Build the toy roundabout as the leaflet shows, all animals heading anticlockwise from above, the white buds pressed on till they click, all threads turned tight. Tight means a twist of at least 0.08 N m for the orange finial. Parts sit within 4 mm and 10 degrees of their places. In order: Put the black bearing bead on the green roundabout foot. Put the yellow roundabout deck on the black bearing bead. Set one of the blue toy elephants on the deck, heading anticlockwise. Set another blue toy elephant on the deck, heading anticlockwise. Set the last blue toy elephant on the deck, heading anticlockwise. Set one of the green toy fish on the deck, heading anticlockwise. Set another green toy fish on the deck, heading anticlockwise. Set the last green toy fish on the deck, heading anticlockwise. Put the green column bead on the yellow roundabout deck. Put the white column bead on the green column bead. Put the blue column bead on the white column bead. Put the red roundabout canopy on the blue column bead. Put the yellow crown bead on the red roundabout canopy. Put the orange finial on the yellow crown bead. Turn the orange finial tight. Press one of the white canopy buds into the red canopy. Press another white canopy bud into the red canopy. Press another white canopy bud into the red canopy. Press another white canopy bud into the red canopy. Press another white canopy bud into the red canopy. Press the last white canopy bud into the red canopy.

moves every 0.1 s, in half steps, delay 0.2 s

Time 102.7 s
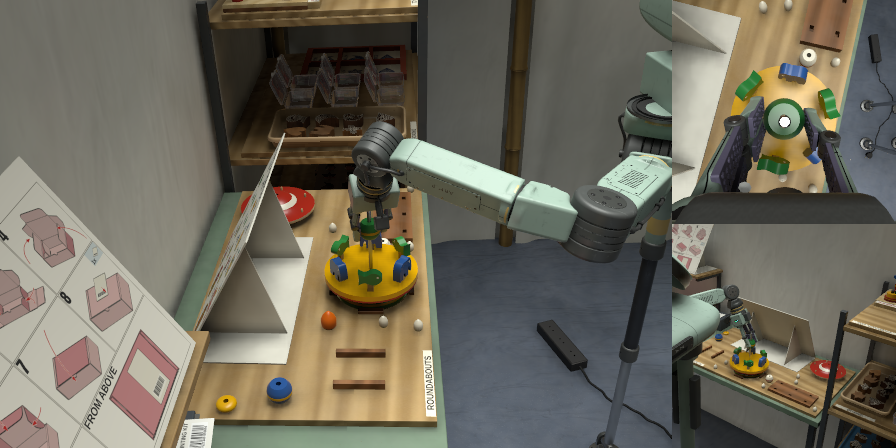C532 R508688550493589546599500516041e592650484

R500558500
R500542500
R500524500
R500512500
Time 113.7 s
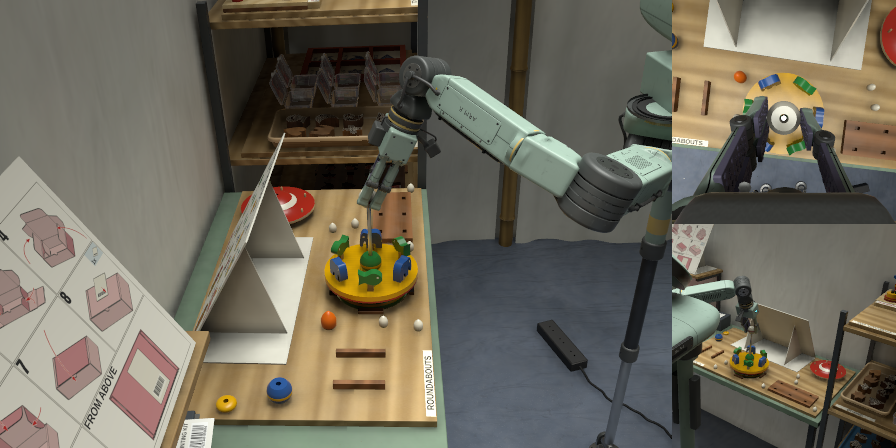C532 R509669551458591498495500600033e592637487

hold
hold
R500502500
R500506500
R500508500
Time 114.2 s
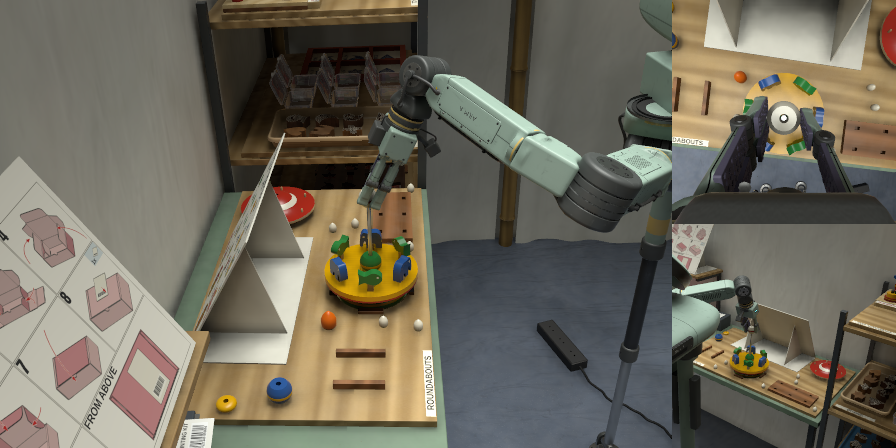C532 R509668551458591498495500600033e592637488

hold
R500508500
hold
hold
R500502500
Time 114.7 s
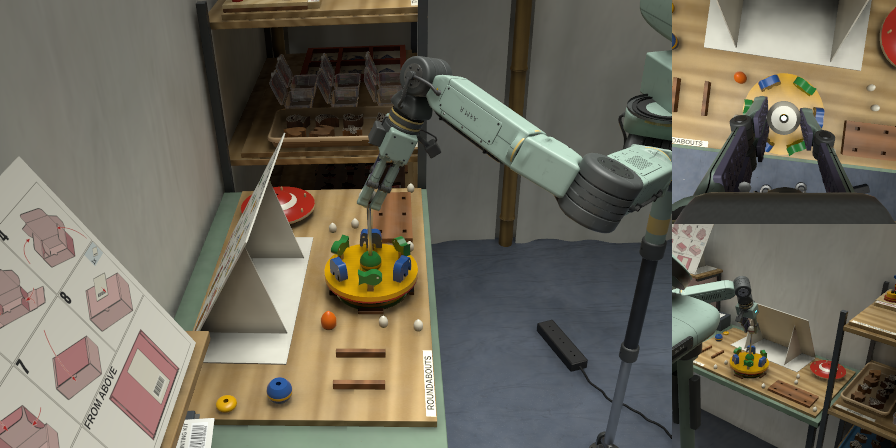C532 R509669551458591498495500600033e593637487

R500498500500500500500
hold
hold
hold
R500504500
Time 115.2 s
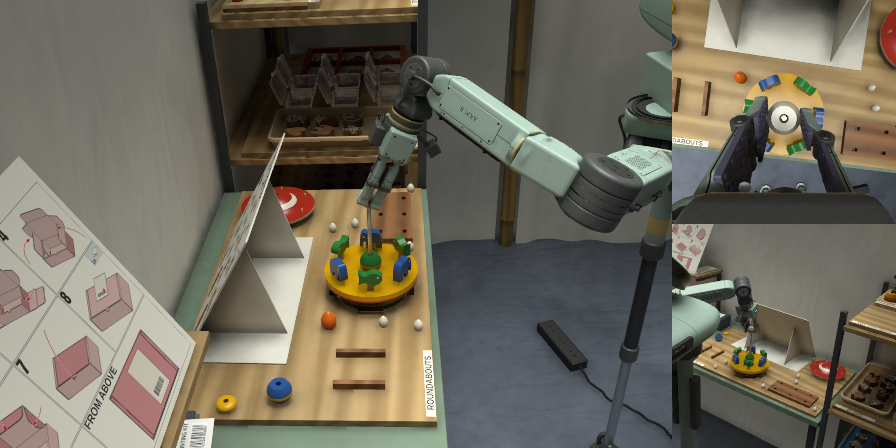C532 R509668551458591498495500600033e593637487

R500506500
R500508500
hold
hold
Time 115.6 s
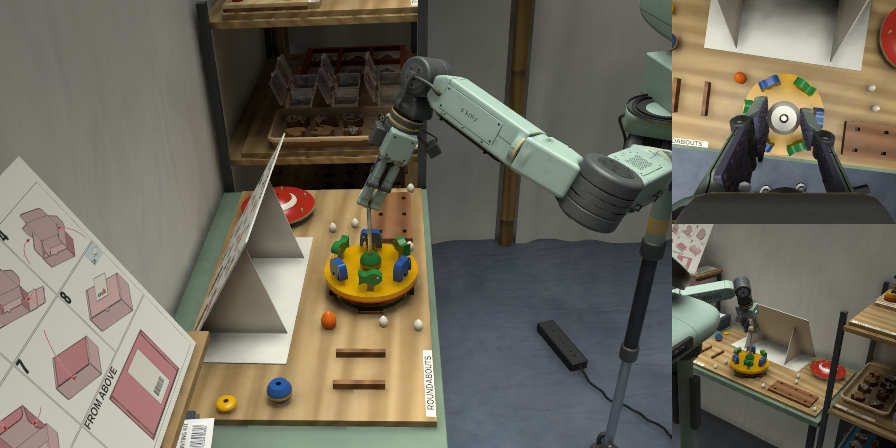C532 R509669551457590498495500600033e593637487

R500502500500500496500
R500498500
hold
R500496500501500498500
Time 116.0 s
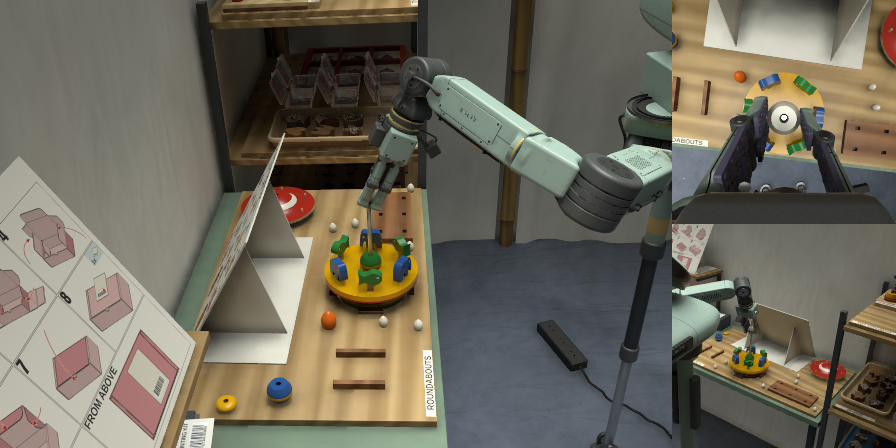C532 R509669551459591498495500600033e593637487

R500500500
R500504500
R500506500
R500506500
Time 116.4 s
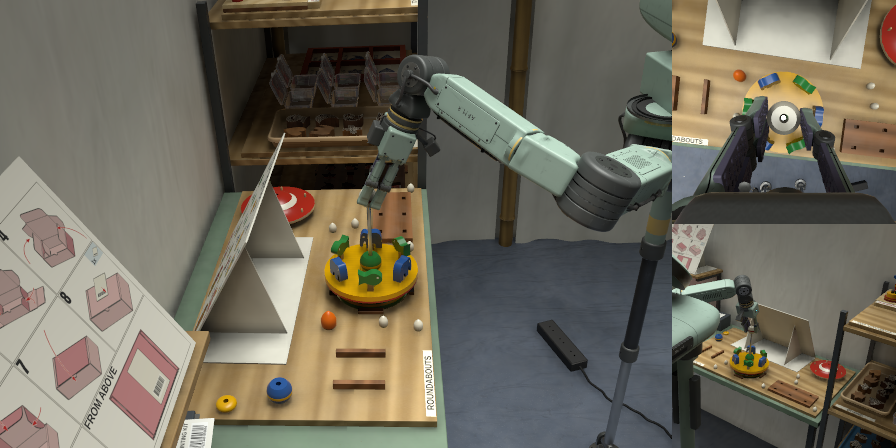C532 R509668552460591499495499600033e592637488

R500506500
hold
hold
hold
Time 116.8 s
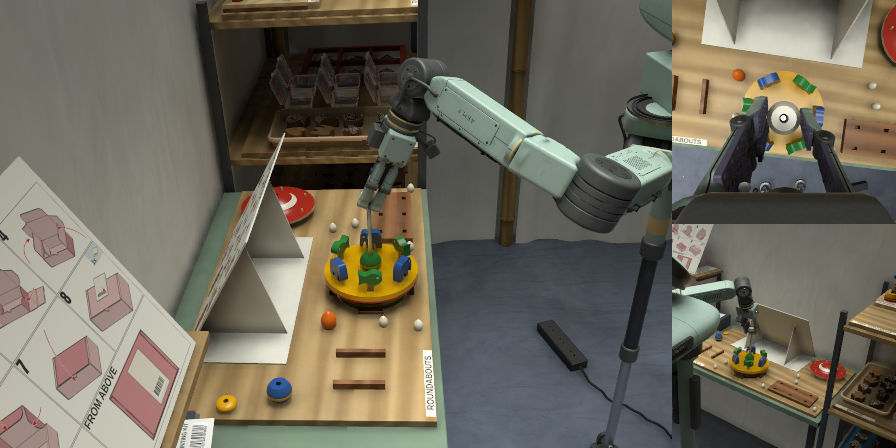C532 R509670552460591499495499600033e592637488

R500516500
R500536500
R500554500
R500562500
R500568500e497540492
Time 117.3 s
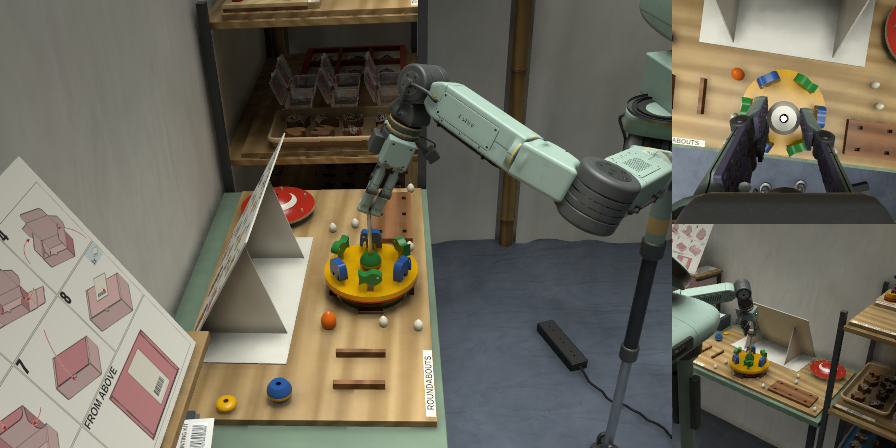C532 R509673551460591498495499600033e592639487

R500568500
R500564500
R500554500
R500540500
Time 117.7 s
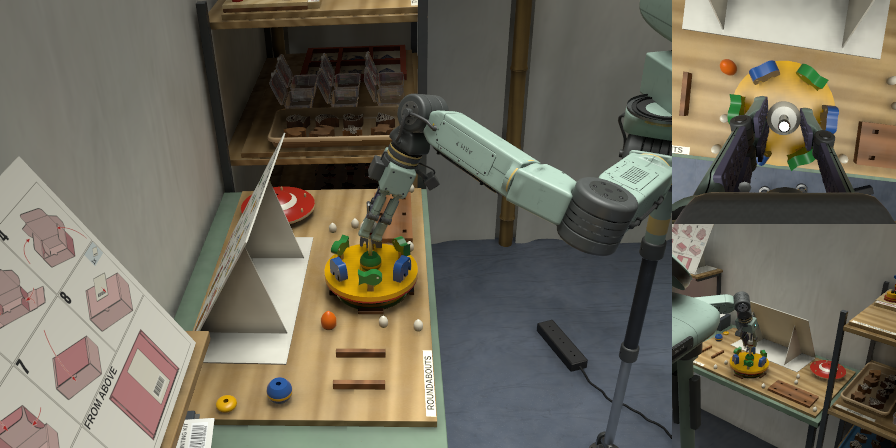C532 R509688552460591499495499600033e592647485

R500526500
R500512500
hold
hold
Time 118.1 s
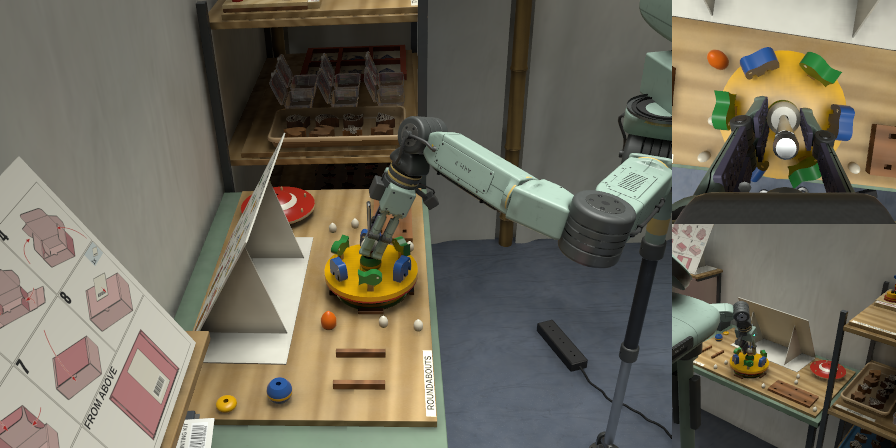C532 R509697552459591499495499600033e592651484

hold
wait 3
R500500500500500500524
hold
hold
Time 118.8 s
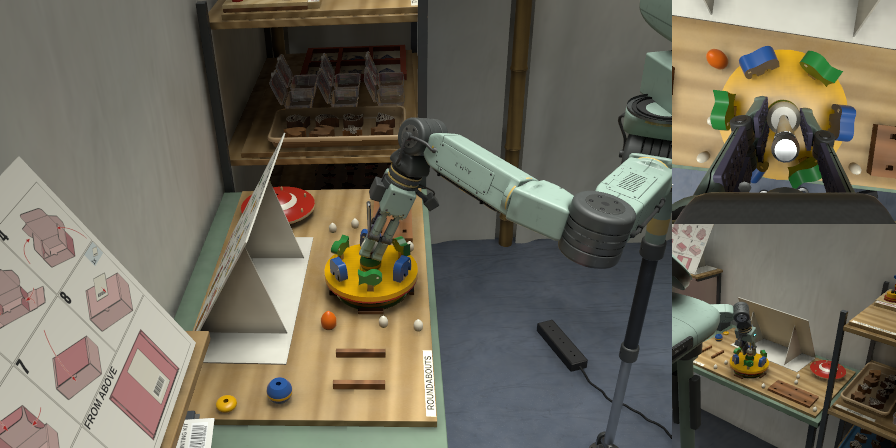C532 R509697552459591499495499600033e592651484

hold
hold
hold
R501498498
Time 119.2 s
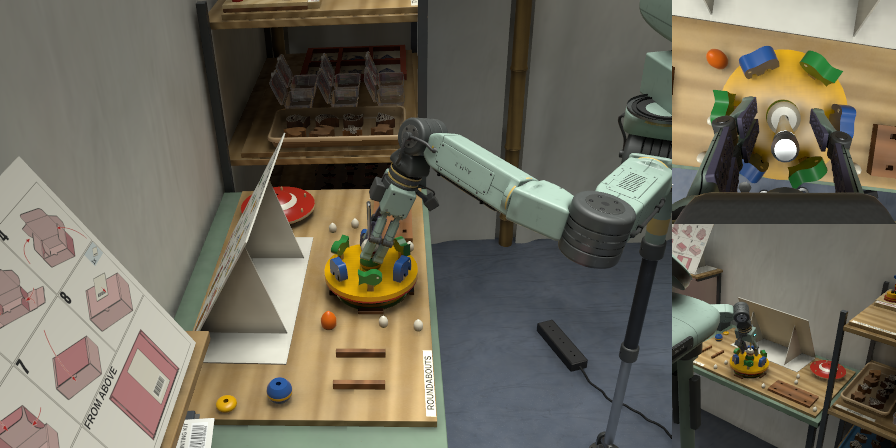C532 R509697552459591499495499600057e592651484

R507484499
R516468499
R528460489500498500500
R537464476501496498500
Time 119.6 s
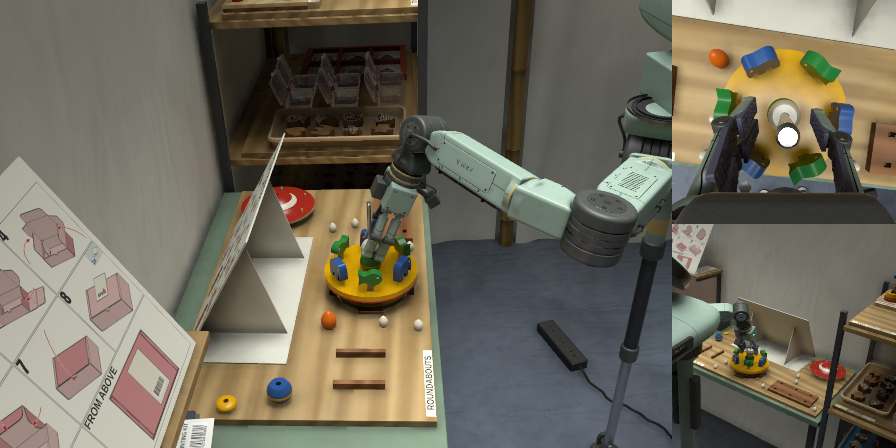C532 R510695551459591499495499600057e593651484

R540478446501490498500
R539498423501484498500
R514510409503480499500e556518470
R484512402501476498500e534518481
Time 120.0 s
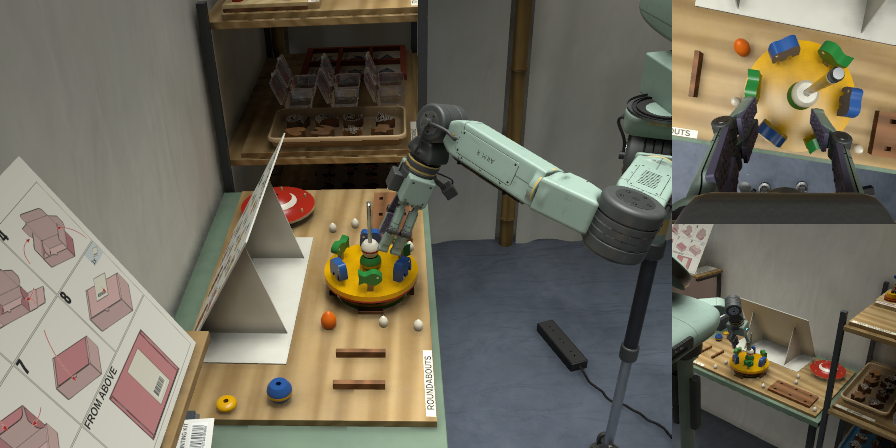C532 R518689543460592497489499599057e600647480

R458514405501474498500
R446516410501476498500
R438520419500478500500
R432524426502480501500
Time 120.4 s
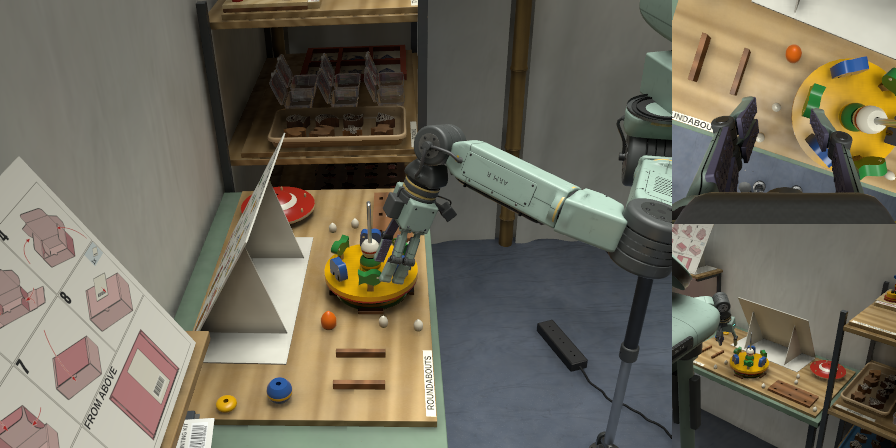C532 R513692523462592491472498596057e609650475

R427530432504482502500
R424536437504484502500
R422534441503484504500
R423532439501484503500
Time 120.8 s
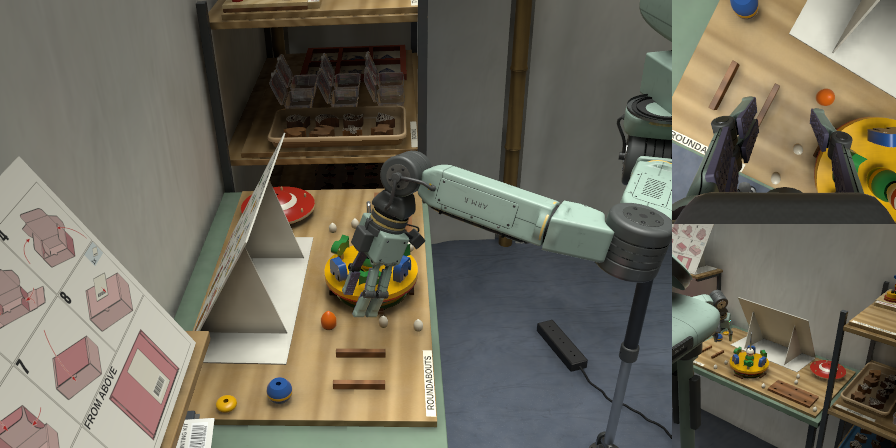C532 R499697506464592488458495591057e604653477

R425526435497482501500
R424522433493482501500
R431516436490482502500
R442512442491484500500
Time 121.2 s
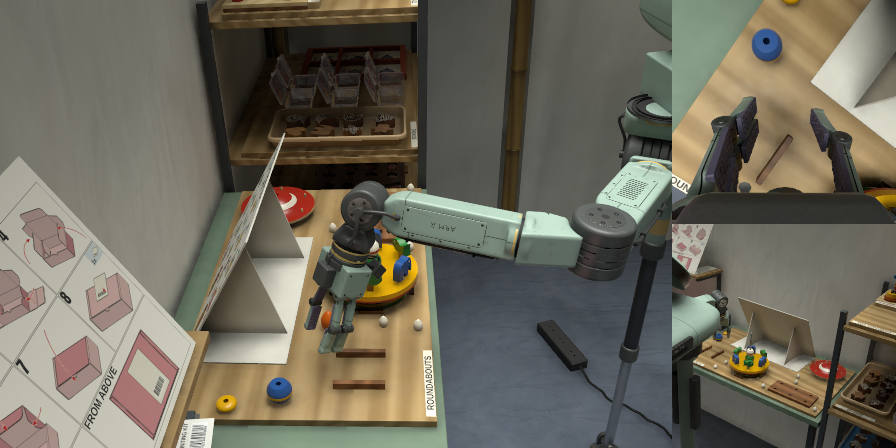C532 R482704492466593484447495585057e593656483

R456506458493488501500
R472504475495492502500
R486500488
hold
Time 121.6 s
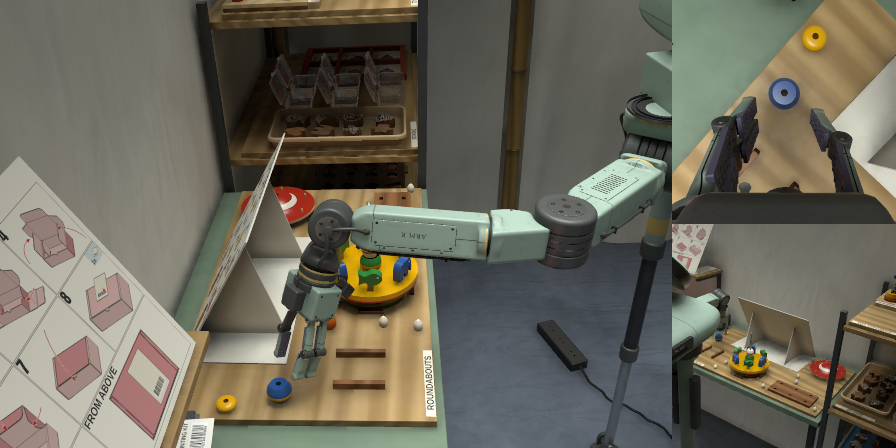C532 R472707481468592476438499579057e582656492

hold
R499500502
hold
hold
R493518496
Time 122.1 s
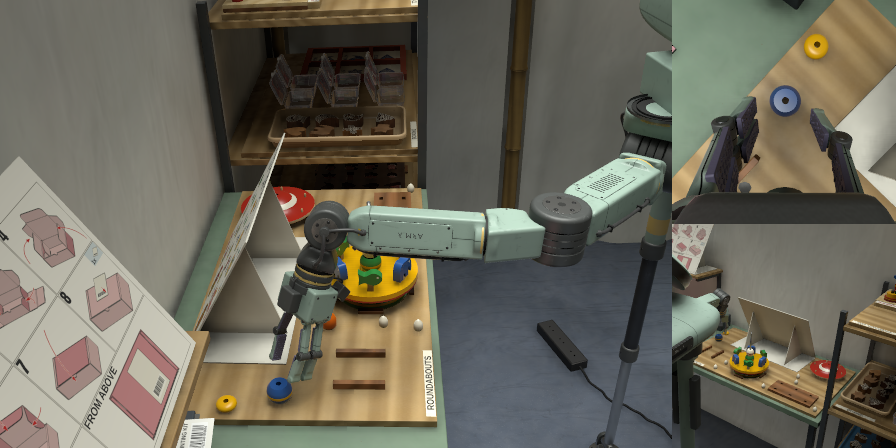C532 R470707480468591475437500578057e580656493

R487536491
R483542489
R485536490
R488532492
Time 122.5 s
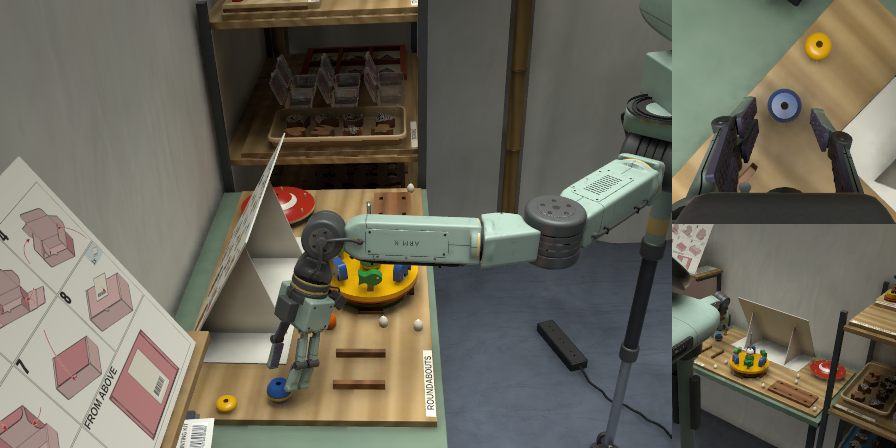C532 R468712479468591475438500578057e579658495

R492526494498500499500
R496514496
R498504499
hold
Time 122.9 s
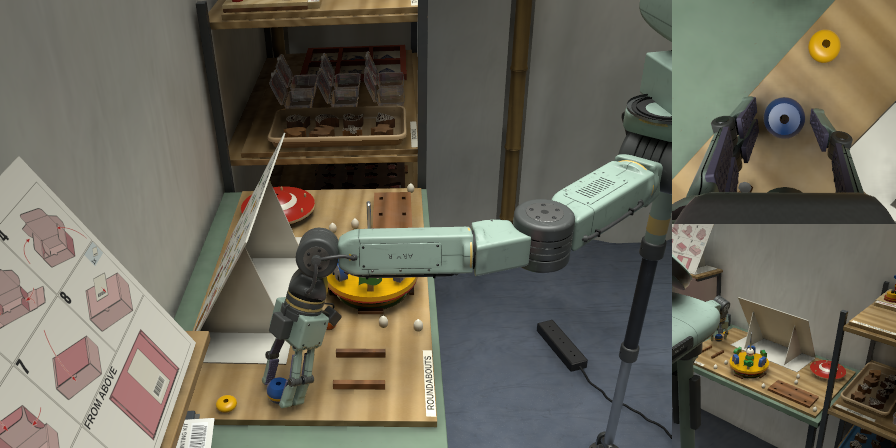C532 R466718477469591474438501578057e576662498

hold
R500500500500500500478
hold
hold
hold
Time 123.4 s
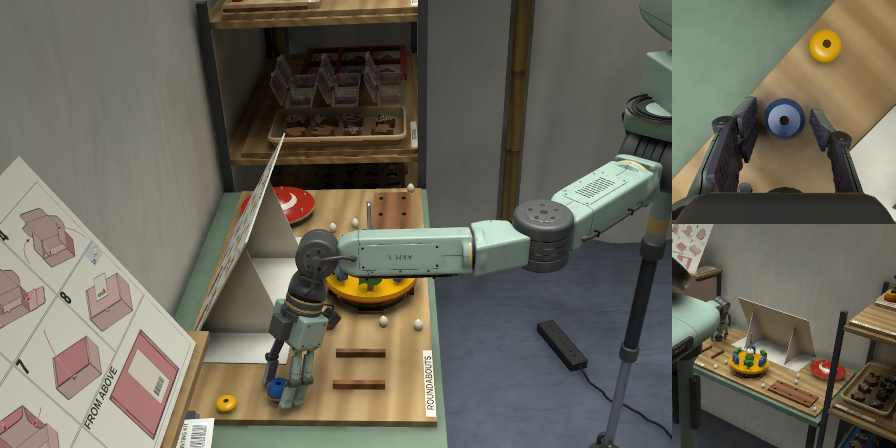C532 R466718477469591474438501578054e576662498

hold
hold
R499490502
R501472503
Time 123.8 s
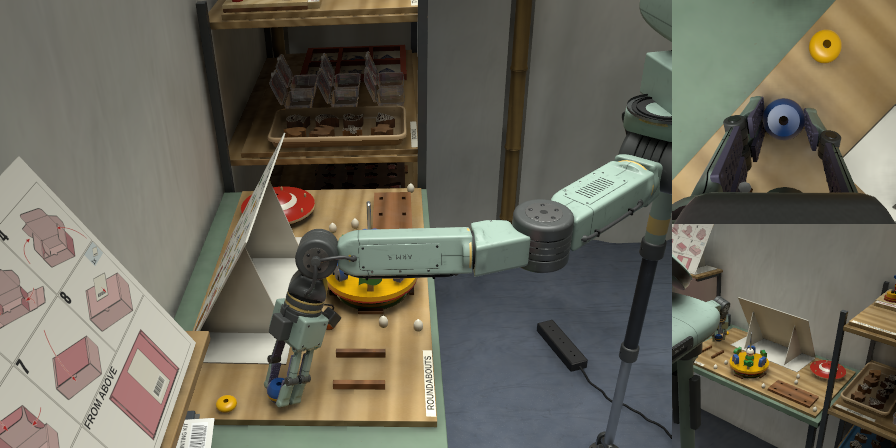C532 R466718477469591474438501578042e576662498

R505454512500504500500
R516444526501512498500
R529438546502520496500e528478471
R538438562503526495500
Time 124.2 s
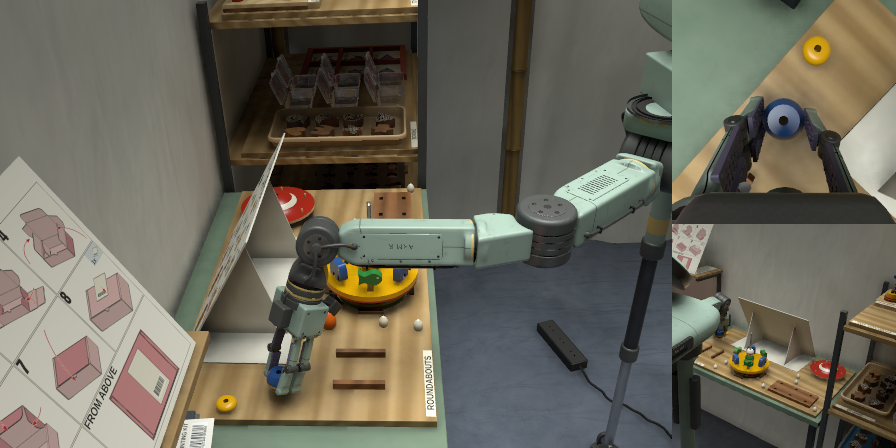C532 R467711479468591475440501580042e577659497

R542436573503528495500
R543438575502530496500
R543438575502532496500
R544438573503530495500
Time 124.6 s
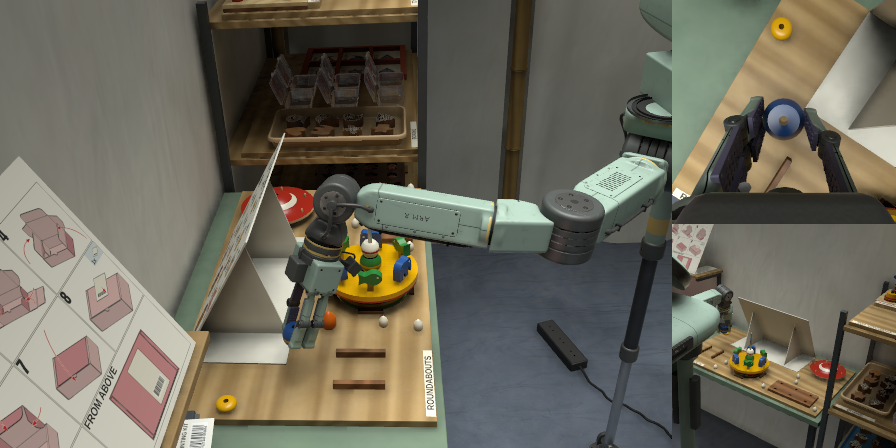C532 R475697493466592482456501590042e584654491

R544436578504530497500
R544438578503532499500
R543438575501532498500
R543436575501530498500
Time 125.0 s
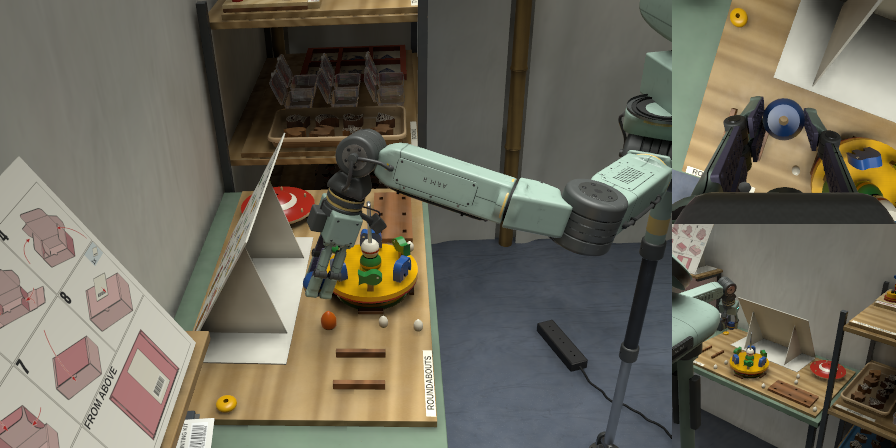C532 R484684509464593491477501597042e589647487

R545436576503530499500
R543438575503530499500
R543442575502528501500
R545446581502528501500
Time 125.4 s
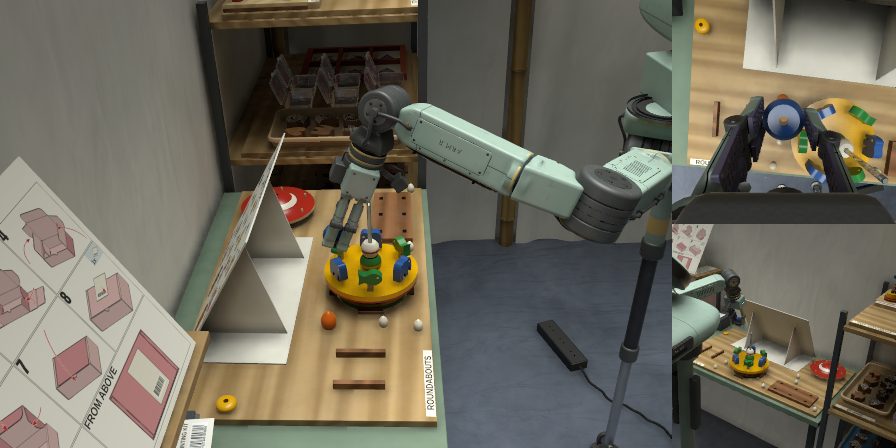C532 R494670526463593500500500600042e593641486

R546460581502530501500e496496504
R544482578501534503500e499510497
R535502564502532505500
R524514546503524504500
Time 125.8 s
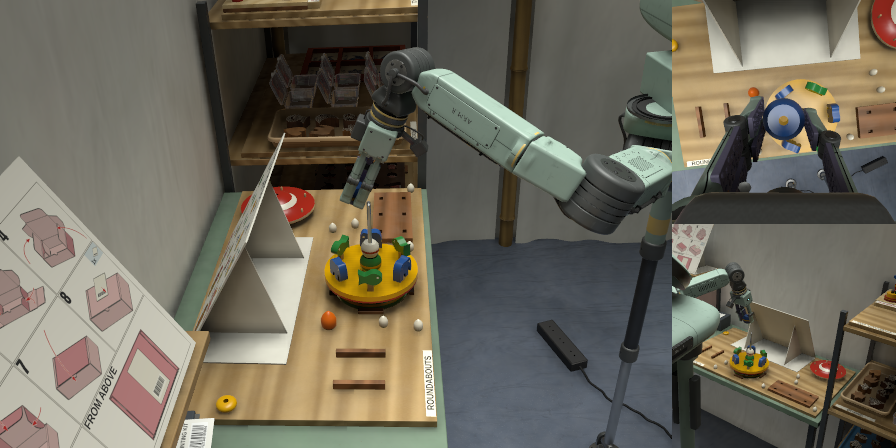C532 R503660543462592508522500598042e593638487

R513516522502514501500
R505510507
hold
hold
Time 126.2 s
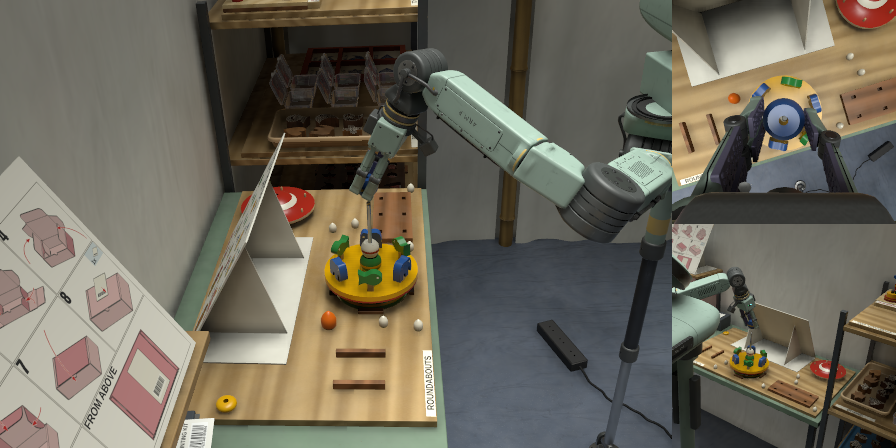C532 R508662551462591515537500593042e593641486

R500510500
R503520499
R503522499
R501516498
